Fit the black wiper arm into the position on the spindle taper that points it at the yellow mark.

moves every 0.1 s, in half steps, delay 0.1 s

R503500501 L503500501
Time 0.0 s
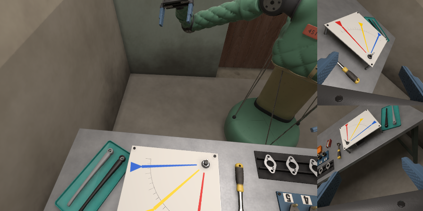C552 R509603435484554417409524533110e541672555 L591612296410544496478463590110e746650273

R498504490502500499500
R489510476504500498493
R478518455506502499500
R470524437508502499489
R466528423512502497500
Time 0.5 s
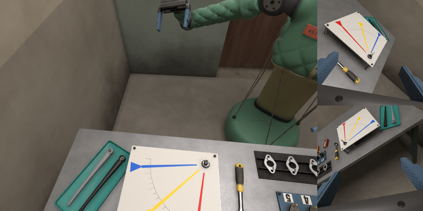C552 R505606428484557420409524535099e538667555 L591612296410544496478463590110e746650273

R462530419512502497495
R464528424510504498500
R472524436508502499500
R475520443508502499495e460396498
R476518451506502499500e465416491
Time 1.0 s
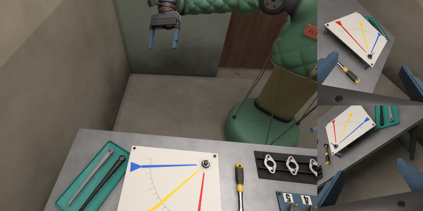C552 R495614408485566426411523539089e525642556 L591612296410544496478463590110e746650273

R478514461506502499500e469484466
R482514464505502498500e471546434
R485514461504502498500e474560426
R484514459504502498495e475546430
R477518449508502499500e470538417
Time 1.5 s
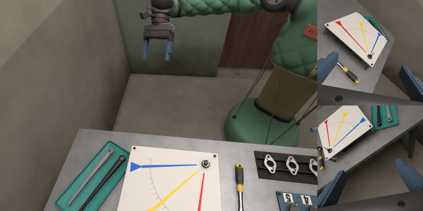C552 R489618396485570430412522542084e517639545 L591612296410544496478463590110e746650272

R467524431510502498495
R464530420510502498500
R461532417512502497496
R462530419512502497500
R462530419512504497496
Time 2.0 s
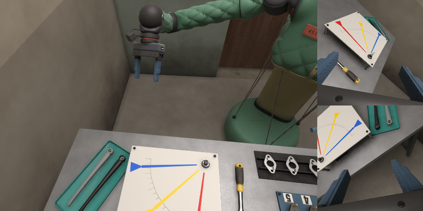C552 R478627374487578439413520545075e506649512 L591612296410544496478463590110e746650273

R461530417513504499500 L503500501
R460530415511502500496
R460532419508502499500
R461536421510504498495
R462538420510504498500e498506402
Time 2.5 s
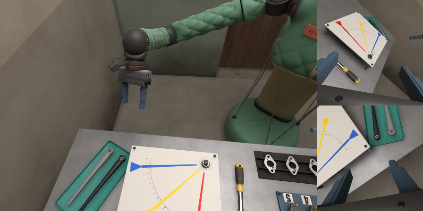C552 R467635353487584447415518549062e503651490 L591612296410544496478463590110e746650273

R462542420510502498495e503506403
R462548425512504497500
R466552428512504497495
R472558436513504499500
R475560450513504499500
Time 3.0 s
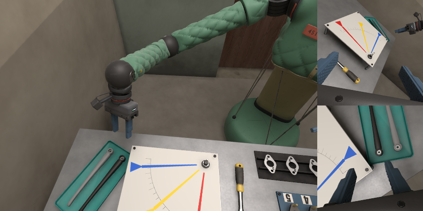C552 R457648331489590458417515553052e503650464 L591612296410544496478463590110e746650273

R483552466512504497500
R490538483508502499500
R498524495
R500510500502502499497
R499500503500502500497
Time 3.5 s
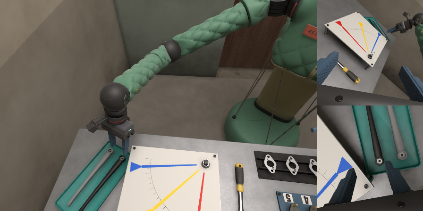C552 R454658324490593466418512556052e504649453 L591612296410544496478463590110e746650273

hold
hold
hold
R501500502
L501500502
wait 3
R501500502
R502500504
hold
hold
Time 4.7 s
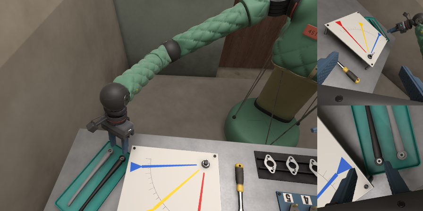C552 R454658324490593465418512556049e504649453 L591612296410544496478463590110e746650273

hold
R498512510502498499496
R493526518504498498490
R490540522503498497500
R493544518503498497500
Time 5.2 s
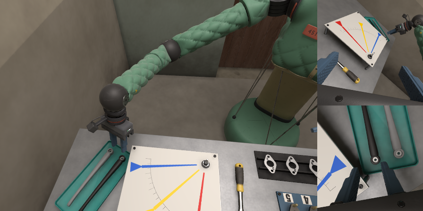C552 R453662327491594467418512555039e504650455 L591612296410544496478463590110e746650273

R496546506
R499546492
R498546486
R496542486e513518479
R498534490
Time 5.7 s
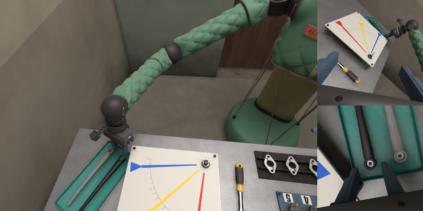C552 R451675326493594468417512555039e506654455 L591612296410544496478463590110e746650273

R499528492
R499522494
R501520493
R501512497
hold
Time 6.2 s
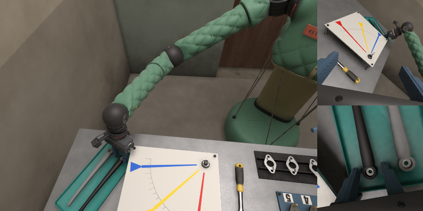C552 R451682324493594468417512555039e508657453 L591612296410544496478463590110e746650273

hold
R501498502500500500461
hold
hold
hold
hold
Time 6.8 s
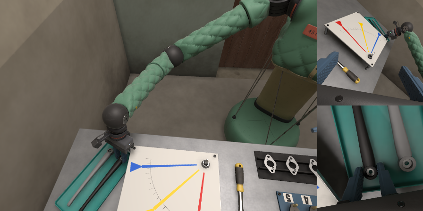C552 R451682324492594468417512555026e508657452 L591612296410544496478463590110e746650273

hold
R499482503
R499462503
R497442503
R497432503
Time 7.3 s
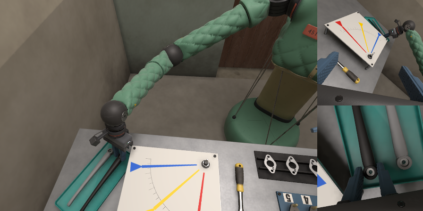C552 R450675324493594468417512555025e507654452 L591612296410544496478463590110e746650273

R498426505
R502428504
R518432505500502500500e495482489
R537442505500506500500
R564462502500510500500
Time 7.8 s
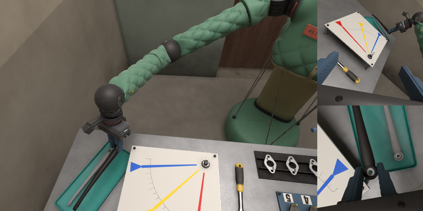C552 R453657325492594468418512556025e504648451 L591612296410544496478463590110e746650273

R589478502500512500500
R599490502501512502500
R597492503500512500500
R599494502500512500500
R602494503500512500500e514528492
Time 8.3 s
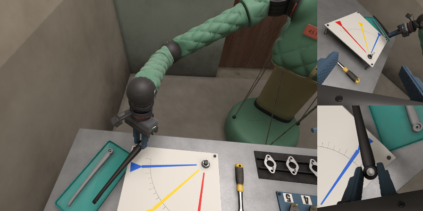C552 R477652325487594469425511565025e505652454 L591612296410544496478463590110e746650273

R600496504502512499500
R603496500500514500500e504506489
R601492501500514500500e492482497
R600492504500512500500e486466498
R596494503500512500500e490470491
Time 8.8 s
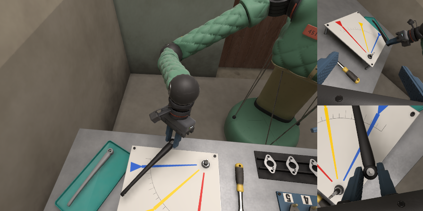C552 R505650325483594471434510574025e506654454 L591612296410544496478463590110e746650273

R586496501500510500500e489466490
R566496501502508499500e491470489
R541496504e492474492
R521500502499502498500e497486497
hold
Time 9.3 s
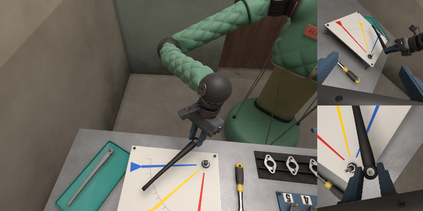C552 R522649325480594473440510579025e503645452 L591612296410544496478463590110e746650273

R503500501
hold
R503500501
R507502490500500504500
R514504478499502507500
R523504468498502510500
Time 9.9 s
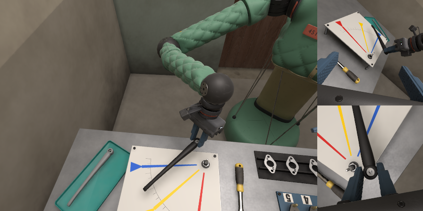C552 R524650323479594473440509579025e504645449 L591612296410544496478463590110e746650273

R525506463498502510500
R521506464498502510500
R519508470498500510500
R516508477497500508500
R512508484
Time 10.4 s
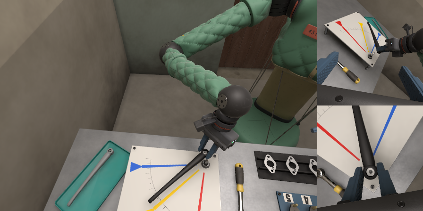C552 R530651314471591472440505580025e506645440 L591612296410544496478463590110e746650273

R508506492497500503500
R504502498
hold
hold
R499508503
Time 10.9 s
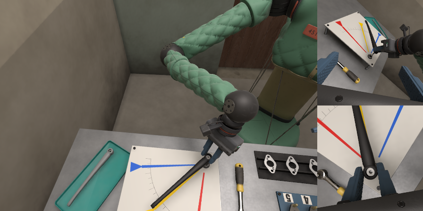C552 R531652312469590471440505580025e507645438 L591612296410544496478463590110e746650273

R496516502499502503500
R498520501
R501520502
R501524502
R499520503
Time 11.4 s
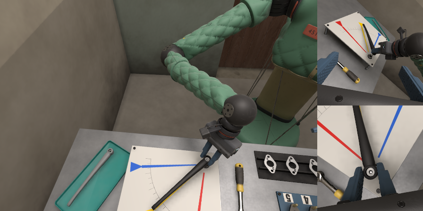C552 R531657312468590471441504581025e507647439 L591612296410544496478463590110e746650273

R498518501497500497500
R498520501
R498520501503500501500
R498522501508500503500
R497520499505500498500
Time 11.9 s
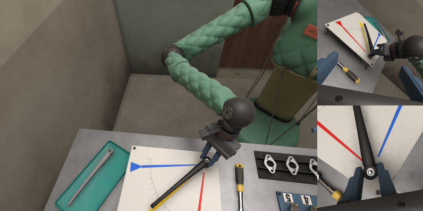C552 R531660312467590471441504581026e508649440 L591612296410544496478463590110e746650273

R497520499501500493500
R496518502497500499500
R498514501494500505500
hold
R498512501501500497500
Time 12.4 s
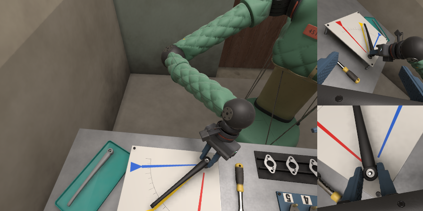C552 R531661311466589470441504581026e508649440 L591612296410544496478463590110e746650273

R498512501502500495500
hold
hold
R499504503
R501498502498500501500
R501496502
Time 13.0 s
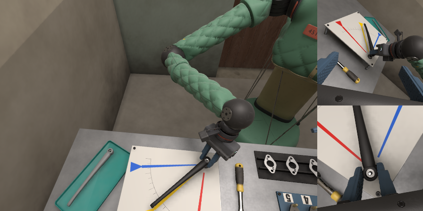C552 R531661311468590472441504581025e508649440 L591612296410544496478463590110e746650273

hold
hold
hold
R501496502497500499519
hold
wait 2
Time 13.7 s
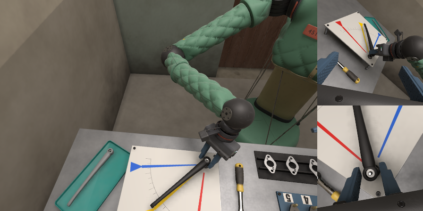C552 R531660311468590471441505581044e508649440 L591612296410544496478463590110e746650273

R499502503500500500500
hold
R504492505
R510476509
R513460514500500500507
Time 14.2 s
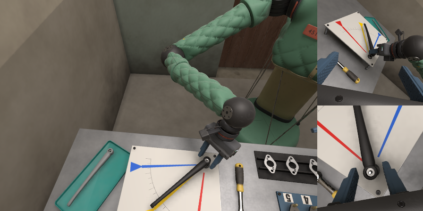C552 R531659312468590471441505580044e508648440 L591612296410544496478463590110e746650273

R516452517e484456498
R520440520500500500519e478436499
R521424523e478424499
R521420523500500500512e475402502
R523420523e477400503
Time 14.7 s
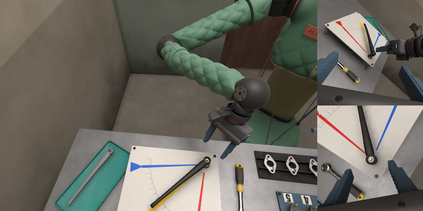C552 R537639317467590471441505580075e502628440 L591612296410544496478463590110e746650273

R520434520501500497505e485424505
R514450516e489434505
R509472509e495454502
R504488505e498480501
hold
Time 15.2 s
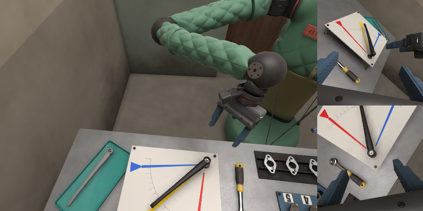C552 R540628320468590471441505580080e499614441 L591612296410544496478463590110e746650273

hold
hold
hold
hold
hold
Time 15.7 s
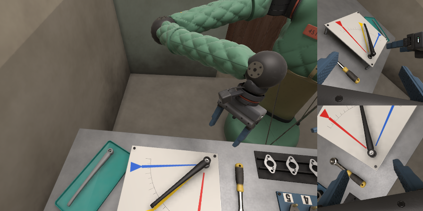C552 R540628320468590471441505580080e499613441 L591612296410544496478463590110e746650273

hold
hold
hold
hold
hold
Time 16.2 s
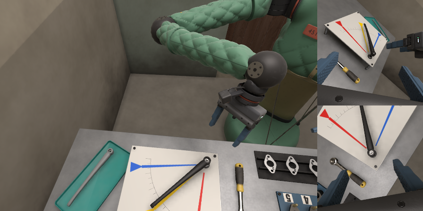C552 R540628320468590471441505580080e499613441 L591612296410544496478463590110e746650273

done
